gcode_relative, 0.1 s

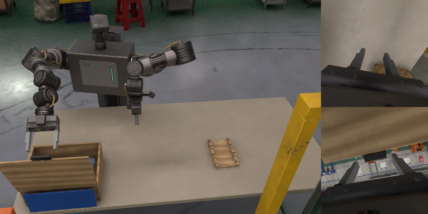R 835 -4 417, 88 21 -43, -23 97 0, 87. L 407 266 221, 0 0 -100, 97 23 1, 49. Base. Camera 1569 519 1259, -77 -9 -63, -12 99 1

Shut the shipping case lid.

T1 G91 G1 X6.1 Y1.1 Z-2.3
